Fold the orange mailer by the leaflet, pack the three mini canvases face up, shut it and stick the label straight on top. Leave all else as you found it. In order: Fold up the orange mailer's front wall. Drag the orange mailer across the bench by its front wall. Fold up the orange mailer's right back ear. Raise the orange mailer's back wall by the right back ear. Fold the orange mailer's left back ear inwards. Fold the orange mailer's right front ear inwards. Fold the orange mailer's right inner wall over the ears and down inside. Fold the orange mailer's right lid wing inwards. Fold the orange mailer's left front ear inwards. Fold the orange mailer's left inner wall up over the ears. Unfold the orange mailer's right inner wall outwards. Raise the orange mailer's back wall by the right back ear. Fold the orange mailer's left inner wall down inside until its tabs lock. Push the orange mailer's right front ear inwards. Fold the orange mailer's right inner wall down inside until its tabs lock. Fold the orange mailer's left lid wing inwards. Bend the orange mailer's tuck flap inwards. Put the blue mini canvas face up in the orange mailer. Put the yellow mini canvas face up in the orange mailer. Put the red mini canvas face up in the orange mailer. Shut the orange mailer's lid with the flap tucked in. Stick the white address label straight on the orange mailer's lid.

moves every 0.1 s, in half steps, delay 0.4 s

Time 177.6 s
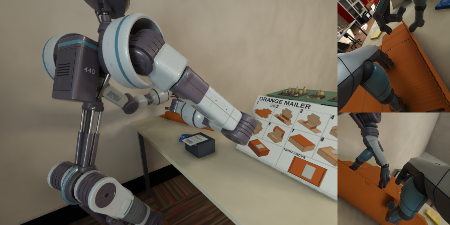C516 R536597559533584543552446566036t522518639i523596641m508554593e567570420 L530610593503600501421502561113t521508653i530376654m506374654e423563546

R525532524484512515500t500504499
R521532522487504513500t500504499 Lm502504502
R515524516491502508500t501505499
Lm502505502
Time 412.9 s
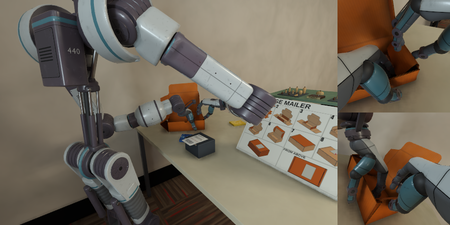C516 R551592537463584539439446558029t516530654i530580655m506579654e568539396 L535608529539592496494498400048t521477653i527408654m507409653e399578483

L481506500i511500500m495483506
L490508499m494483505e472498511
Rt514520492 L496510501i510501500m494483505
Rt511518493
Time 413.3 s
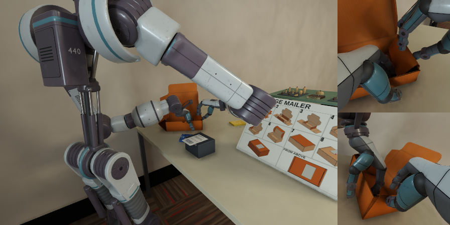C516 R549593536462584539439445558022t528537654i530580655m506579654e568539396 L530608529540591495492498400049t521477653i529407655m508408654e395579483

Rt508516493 Lm493484504
Rt506515494 L509512496
Rt505514495 Li507500499m492484504
Rt503513496 Li506501499m492485504
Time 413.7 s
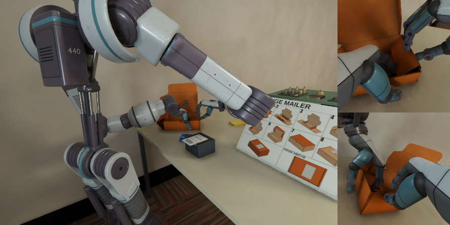C516 R548593537461583539440445558018t535541652i530580655m506579654e567540397 L526607530541591495491499400050t521477653i532407655m508406655e389579484

Rt502512496 L508510497m491486504
Rt501511496 Li505501500m491486503
Rt500511497 Li505502500m492487503
Rt498511497 Lm493488503
Rt499511497 Li504503500m494490503
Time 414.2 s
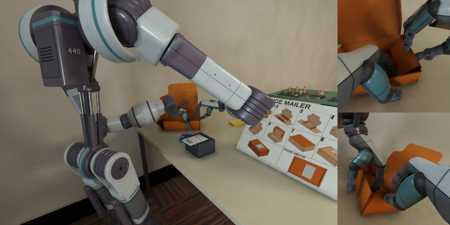C516 R548593537461583539440445558019t532541652i530580655m506579654e567540397 L526607530541591495491499400051t521477653i532406654m507405655e389579484

Rt499510497
Li503504500m496492502
Rt500509498 Lm496493502
Li502505500m497494502
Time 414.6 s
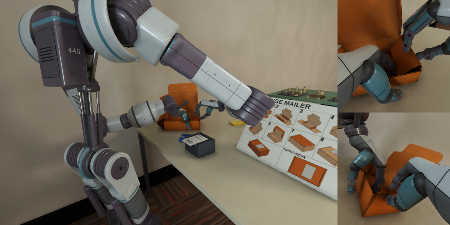C516 R547593537460583539440444558020t526539653i530580655m506579654e567540397 L526607530542591495491499400053t521477653i532405655m504403656e389579484

Rt501508498 Li502506499m497495502
Rt501508498 Lm498496502
Li501506499m498497502
Rt500507498 Li501506500m499498502
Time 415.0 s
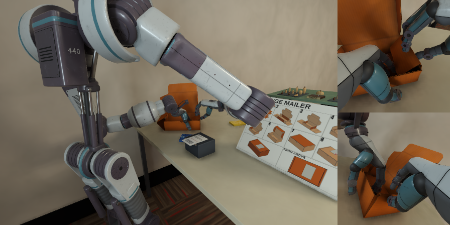C516 R547593536460583539440444558020t523539653i530580655m506579654e567540396 L526607530542591496491499400053t521477653i532404655m504402656e389579484

Lm499499502
Rt500507499 Li501506500
L507512493i501506499m500500501
Rt500505499i500502500m500502500 Lm500500501
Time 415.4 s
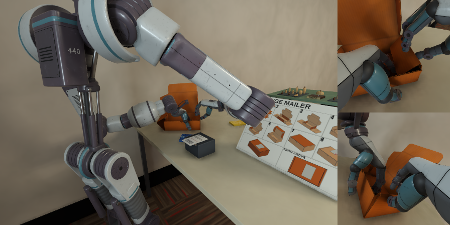C516 R547593536460583539441444558021t522538653i530580655m506579654e567540396 L526607530542591496490500400053t521477653i531406655m504403655e389579484

R502502503t500503499i500503500m500503500 Li501506499m501501501
R507500503500498500500t500504499i500501500m500501500 Lm501502501
R504500509496492493500t500502499i500502500m500502500 Li500504499
R497500517493482486500i500501500m500501500 Lm500502501
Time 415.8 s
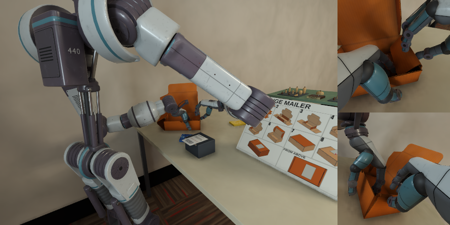C516 R547593536460583539441444558022t522537653i530580655m506579654e567540396 L526607530542591496490500400052t521477653i531407655m504403655e389579484

R492500520490476481500t501499499i500502500m500502500 Lm500502501
R490502521489476479500t501500500i500501500m500501500 Li500501500m500502501
R490502521489476479500t501499500i500501500m500502500 Lm500502501
R492502520490476481500t500499500i500501500 Li500500501
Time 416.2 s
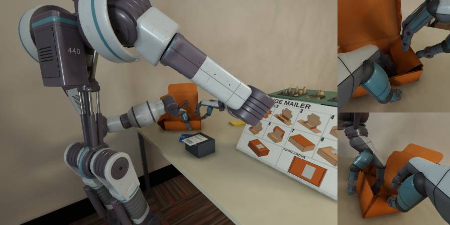C516 R548593537460584537438446557024t521537653i530582655m506582654e568540398 L527607530542591495490500401050t521477653i531409654m506405655e389579484

R492502520488476482500i500501500e507470565 Li500500501m500502501
R489502519487476480500t499500500i500502500m500501500 Li500499501
R490502521489476479500 Li500499500m499503500
R489504519489474479500i500501500
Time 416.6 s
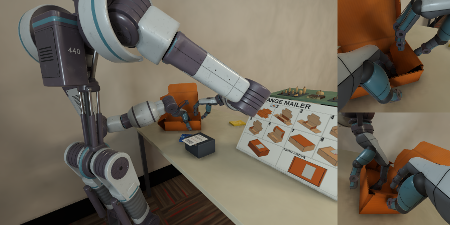C516 R547593540468591525423459549030t522533653i530583655m506584654e570535409 L527607530542591495489500401049t521477653i530410654m506406655e389579484

R491508515490476481500
R490514511490478481500t500504499
R492518505491480482500t499506499 Li500499500
R491520504492480484500 L502508496
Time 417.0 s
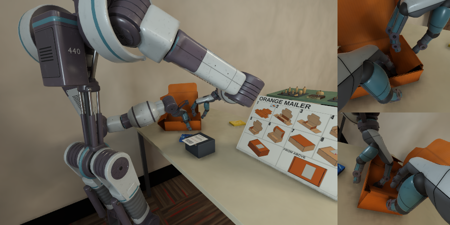C516 R545594543477597513411474537036t522529653i530585655m506585654e570529422 L527607530542591495489500401049t521477653i530408655m506406655e389579484

R492514503492486488500t499507499 L496500498
L486490500
Rt500507499 L467488505i501499499m500503500
L454488511m500500499
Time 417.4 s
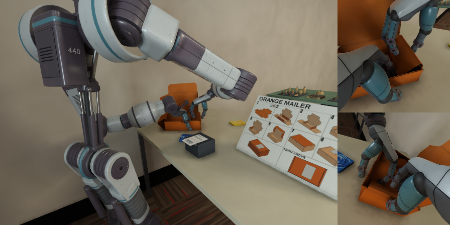C516 R544596544489599504404489524037t522528653i530586655m506585654e569526432 L527607530542591495489500401049t521477653i529408655m506406655e388579484

R500502500 L452500510i501499500m500499500
Rt501503500 L458510509i500500501m500498500e456496505
Rt501502500 L473516506
L483518504
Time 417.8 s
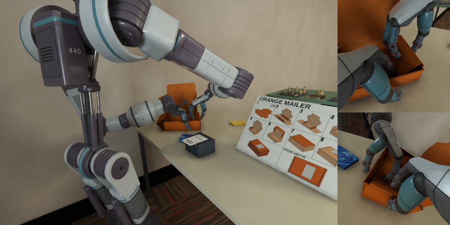C516 R544598544494600500402494518034t521532653i530586655m506586655e568525436 L524606530542591494489499401049t521477653i530407655m505409655e386579484

Rm501498500
Rt500501500 Lm500499500
hold
Rt500499500 L497508499
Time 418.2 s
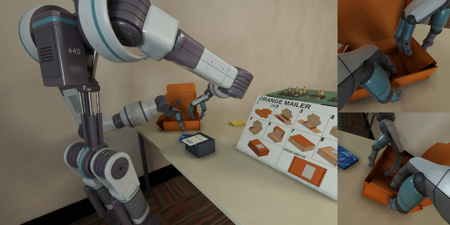C516 R544598545494600500402494518033t521533653i530586655m506587655e568525436 L515607532542590494489499401050t521477653i530407655m505407655e377579485

R500504500500500500500 Lt500498500i500503500m499500501
R494512499501496502500t500497500i500502500m500500499 L498510501t500495500i500506500m499504501
R489522498502490503500i500501500m499499499 L501512504t500495500
R489530498t500495500i500504500m499504500 L499514506m499504501
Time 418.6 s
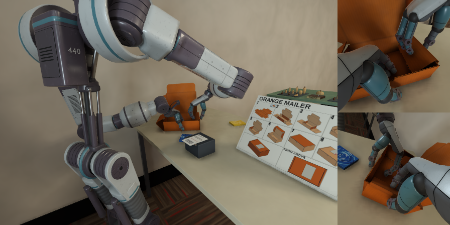C516 R544598545494600500402494518033t521533653i530586655m506586655e568525436 L515608532542590494488499401049t521477653i530407655m506407654e376579485

R493530500t501496500 L499516506t500496499i500503499m499501500
R496530501501500497500m500504501 Lt501491499i500506499m499502500
R497528502500500493500t501501500i500499500m500501500 Lt499500500i500499500m499500501
R499526503497500488500t500507500i500497500m500498500e500496507 Lt500502500m499500502
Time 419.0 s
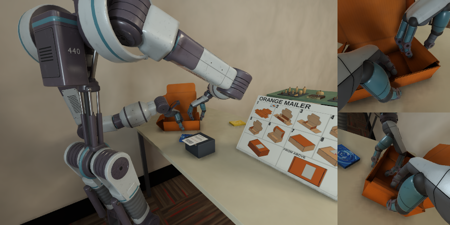C516 R542600544492600501401492514038t521528653i530587655m506586654e567526436 L515608533542590494488499401041t521473653i530413655m506411654e376578485

R501526502497500485500t500509499i500495499m500496499e503492508
R506524501 Lt500501500m499500502
R507524500
R510524501
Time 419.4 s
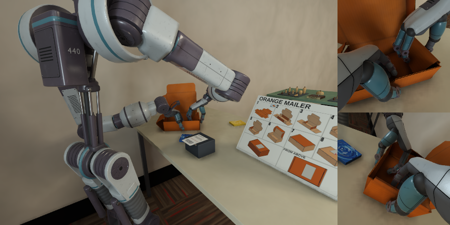C516 R541605544495600501401495514045t522525653i530590655m505591654e565528437 L515608533543590495488500401036t521470653i530415654m506412653e376578485

R512522500 Lm498501502
R512522500
R514522500498500497500
R514522500
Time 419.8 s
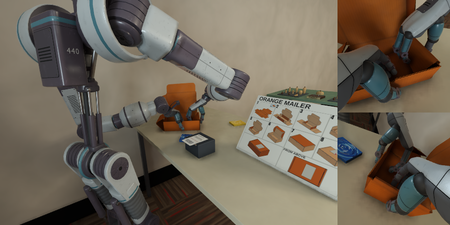C516 R541606544499600501401499514043t522527653i530589654m506590654e565527438 L515608533543590495488500401039t521472653i530413655m507412654e376578485

R516522499 Lm498500501
hold
R516520499 Lm497500501
R518520498
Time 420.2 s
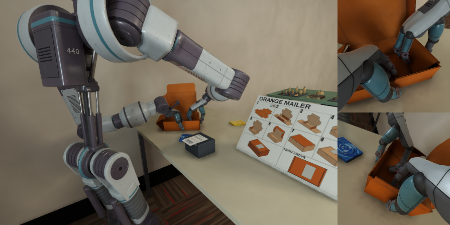C516 R542606544498600501401498513042t522528653i530591654m505591654e565527438 L515608533543590495488500401039t521472653i530413655m507412655e376578485

R519520500
R519520500
R521520499
hold
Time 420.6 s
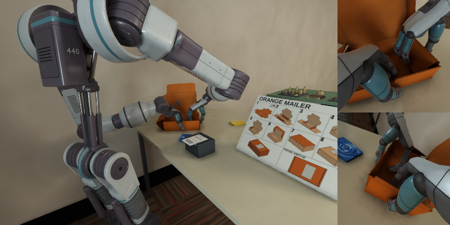C516 R542606544498600501401498513042t522530653i530592654m505592654e565527438 L515608533543590495488500401039t521472653i530413655m506413655e376578485

hold
R519520497
R521520499 Lm499498502
hold
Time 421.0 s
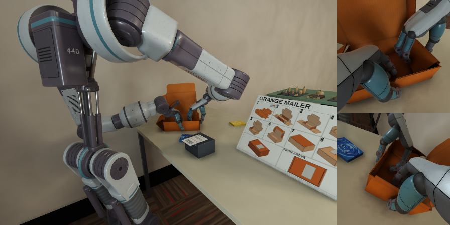C516 R543606544498600501401498513042t522531653i530594654m505594654e565527438 L515608533543590495488500401039t521472653i530413655m505414654e376578485

Lm500497502
Lm500496502
hold
hold
Lm499495502
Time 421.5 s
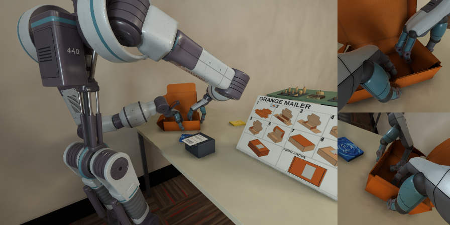C516 R543606544498600501401498513042t522532653i530594654m505594654e566527438 L515608533543590495488500401038t521472653i530413655m505414654e376578485

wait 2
L502516503t500497500i500503500m499502501
L502516506t500495500i500505500m500503500
L502516506m500503500
L502516506t500494499i500503499m500501500
Lt501485496i500507497m500503499
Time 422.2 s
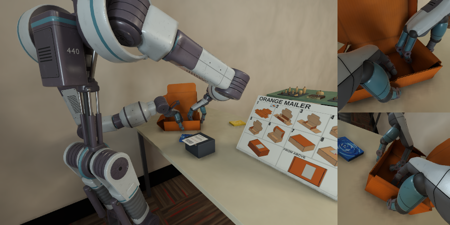C516 R544606544498600501401498513042t522532653i530594654m505594654e566527438 L515608533543590495488500401038t521472653i530413655m506414654e376578485

Lt501478495i500510497m499505499
Lt501480495m499504499
Lt501481495i500505499m499505500
Lt501485496
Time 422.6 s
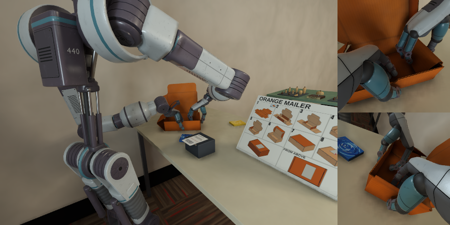C516 R544606544498600501401498513042t522531653i530593654m505593654e566527438 L515608534543590494488499401033t522470653i530418654m507417653e377578486

Lt500489497i500499501m500502501
Lt500492498i500497501m500500501
Lt499495499i500495502m500499502
Lt499497500i500495502m500498502
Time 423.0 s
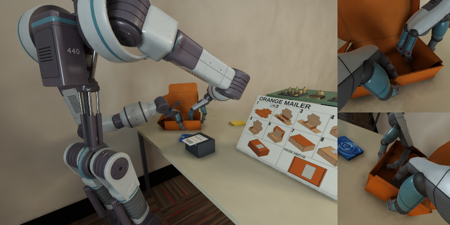C516 R545606544498600501401498514042t522530653i530592654m505592654e566527438 L515608534542590494488499401019t523463652i530428651m506421652e377578486

Lt499499500i500495501
R507518496i500495500m501497500 L499510503t499499500m499496502
R501508494t500501500i500498500m500499500 L500502500t499501500i500496500m499494502
R496500493t500499500i500501500m500501500 L499492498t499504500i500493501m499491502
R494500494 L499492498t499507500i500491501m500489502
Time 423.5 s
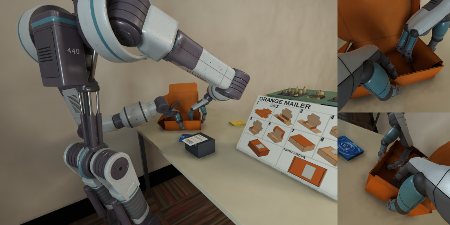C516 R545606544499600501401498514042t522530653i530592654m505592654e566526438 L515608534542590494488499401022t523465653i530423653m506422652e377578486

R496500498t500502500i501500500m500499500 Lt500507500
R501494502499500503500i500499500m500499500
R503488505501502509500t499504499i500498500m501499500 L501502497500498500500t500501500i499500500m500499500
R506484506502502511500t500513497i500492499m501496499 L501494494504492502500t500501500i500499500m500499500
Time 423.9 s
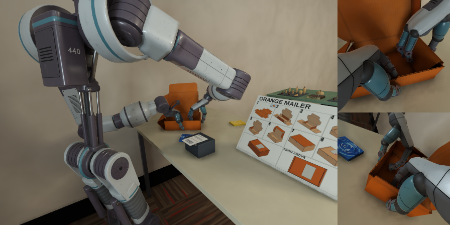C516 R544606544499600500401499514044t522528653i529592654m505592654e566526437 L515608534542591494489498401029t522467653i530418654m506418653e377578486

R505486504502502511500t501522494i500486497m501493498 L502484492510484505500m500499500
R505484504499502510500t503530491i500481496m500490497 L505474490513480506500
R505484504499504510500i500482496m500491498 L508470487513478506500e540508476
R506484506500504512500t503524493i499480496m500489498 L518476488513478506500e552506478
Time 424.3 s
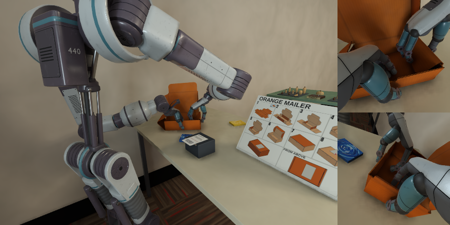C516 R544603544497600501401497514045t522528653i530593654m505593654e567526437 L515606534542590494489499401042t522473653i530411655m506411654e377578486

R505488504502502511500i499479495m500489497 L527484487514476507500e561504477
R502492503t503524493i499479495m500489497 L537496483514476507500
R500498500499500503500 L541502485515478505500
R499502498 L541508485515478505500
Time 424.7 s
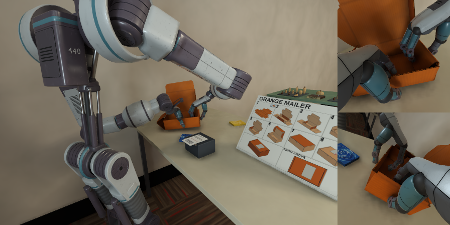C516 R545599546490599502402490516031t522538651i530589654m506589653e567526437 L516601533540592506502506400044t521474653i530410655m506410655e383580481

Rt502521493i500482495m501492497 L539508486514478507500
Rt502519494i500484496m501493498 L542506484514478507500e573490481
Rt502517495i500485496 L541510485513480506500e568484498
Rm500494498 L533516488509484503500e553484511
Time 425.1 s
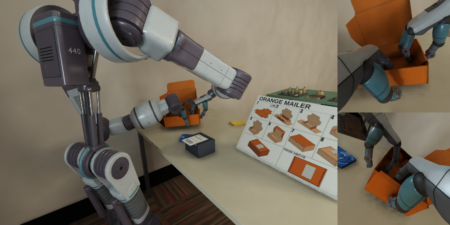C516 R546597546485599503403485517029t522538652i529587654m505586654e566526438 L522599531534591521517516403044t521474653i530410655m506410655e396581476

R500504500501500502500t501516496i500486497 L523518495507488503500e537486516
Rt501515496 L513516498e521490517
Ri500487497 L509514499e509492518
Rt501515496 L503508498500500500500e502496513
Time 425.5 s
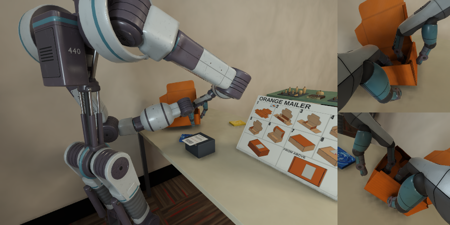C516 R546597546485599502403485517029t523538652i530587654m506586654e566526438 L530600529526590535531527409044t521474653i530410655m506410655e411579472

R499500498t502514496i500489497m500495499 L502504499
hold
hold
R497506499499502498500t502513497i500490498
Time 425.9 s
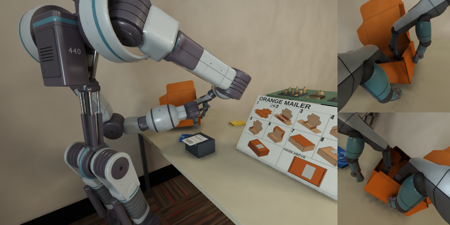C516 R546597546485599503403485517029t522537652i530587654m506586654e566526438 L534603528523589540536530412044t521474653i530410655m506410655e416576476

R497512499498502494500
R496518498498500494500
R499520498498500494500t502516496m500495498
R499522498497500492500t502515496m500495499
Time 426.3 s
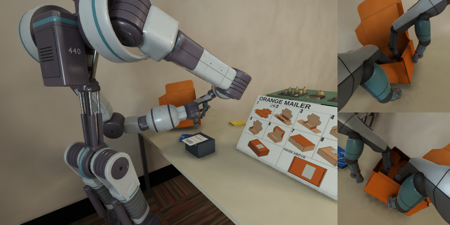C516 R546597546485599503403485517029t522537652i530586654m506586654e566526438 L534603528523589540536530412044t521474653i530410655m506410655e416576477

R497522499499502491500i499492498m500496499 Lt500499500i500501500
R497520499499502491500t502514497i499493498m500497500 L500502500497504499500m500501500e495498510
R498520497498500489500t502513497i500494499 L502502499493506500500e491496523
R497514499498500489500m500498500 L502500499493506500500e491494527
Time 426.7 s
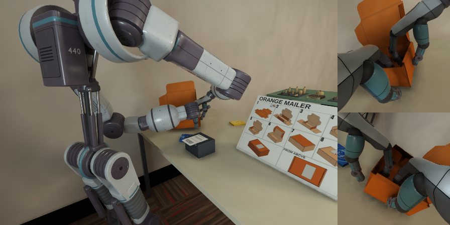C516 R545600546489599502402488517029t522535653i530585654m506585653e566527438 L534603528523589540536530412044t521474653i530410655m506410655e416576477

R497510499498500489500t502512497i500495499 L502500499494504499500e495494525
Rt502511497i500496499
Rt502510497i500497499 L501502502
Ri500498500
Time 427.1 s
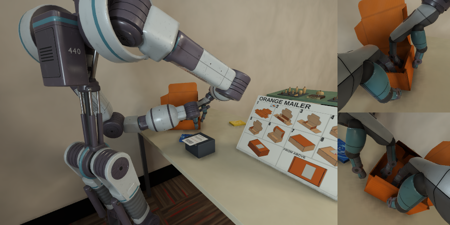C516 R545604546494600501402494518029t522535653i530584654m506585653e566527438 L534604528524589538534528410042t522473653i530411655m506411655e415576479

Rt502512497i500497500
Rt501511498 Lt500499500i500502500m500501500
Rt500503500i500499500m500499500 L498498508498502501500t500497500
R502506499t500499500i500500499m500501500 L499498513497502499500t500499500i500501500
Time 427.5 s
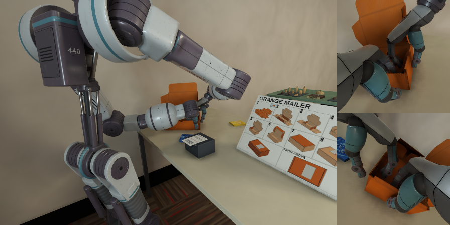C516 R545604546498600501402498518030t523534653i530583653m506585653e566527438 L534604527525590535532526409042t522473653i530411655m506411654e414575482

Ri500501500 L498500511
Ri500501500m500501500
R503506498500500500500t500499500i500501501m500501500
Rt500497500i500503500m500503500
Rt500491500i500508501m500508501
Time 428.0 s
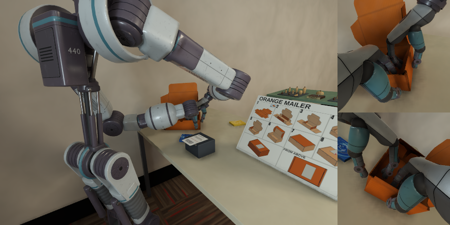C516 R545604546498600501402498518031t522533654i530584653m506585653e566527438 L534604529526591534531525408039t522471653i530412655m506412654e414575483

Rt500488500i500513501m500512501
Rt499492500i500513501m500511501
Ri500510500m500504500
Ri500504500 L500500500
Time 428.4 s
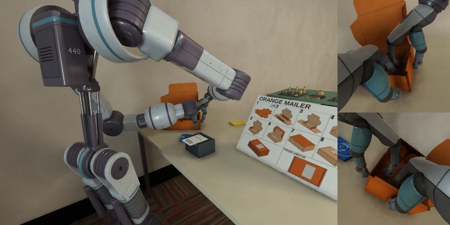C516 R545605545498600501402498518036t522531653i530586654m506587653e566527437 L534604529526591534531525408040t522472653i530412655m506412654e414575483

R500500500i500497500m500498500e502492503
R500492500i500494500
R503482501i500494500
R503474498i500496500m501498501
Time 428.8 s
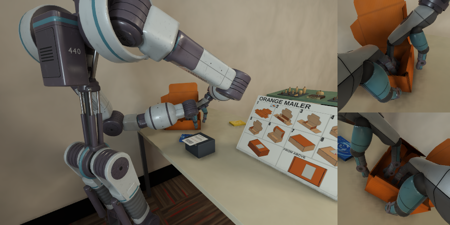C516 R546605545498600501402498518059t522521653i530601655m506599654e566527437 L534604529526591534531525408040t522472653i530412655m506412654e414575483

R503468498m500499500
R503464498m500499500
R503464498m500498500
R503464498m500499500
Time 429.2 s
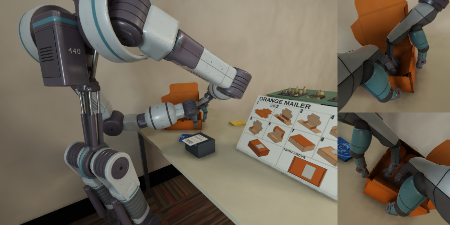C516 R546603546498600501402498518056t521521653i530597655m506597654e567525437 L534603529526591534531525408040t522472653i530412655m506412654e414575483

R503464498
R505464497
R507464496
R510466493
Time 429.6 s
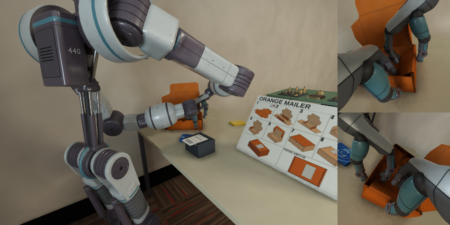C516 R546596545498600501402498518055t521521653i530595655m506596655e569523436 L534603529526591534532525408040t522472653i530412655m506412654e414575483

R511468491e513480491
R517474489
R526478488498502501500t500498500i500502500m500502500
R531488489496512505500t500495500i500505500m500505500 Li500501500
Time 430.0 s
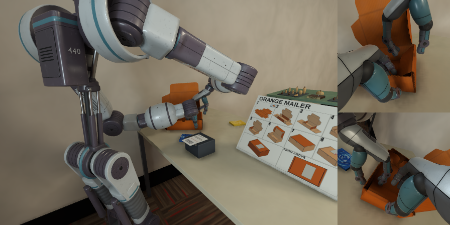C516 R547588545498600501402498518054t521521653i530595655m506595655e571520434 L534604529526591534532525408040t522472653i530412655m506412654e414575483

R535494491493524507500t500492500i500508500m500508500
R539500494491532508500t500490500i500510500m500510500
R541502497492536510500t500489500i500511500m500511500
R539504501492536510500t500488500i500511500m500511500
